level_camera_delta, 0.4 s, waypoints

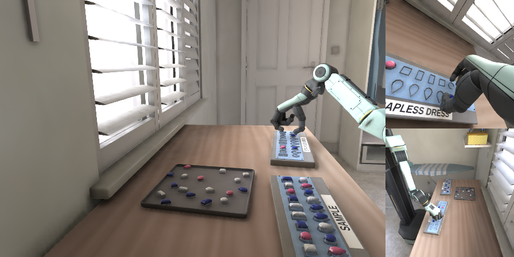R 376 282 1121, 0 100 0, -84 0 54, 23, tips 23 23 135, 23 78 130, 8 52 89, -13 48 79. Base. Camera 333, -1 22 97, 100 3 0

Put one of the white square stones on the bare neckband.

R386498384500485500489t499511494i500500500m500500499r500500500
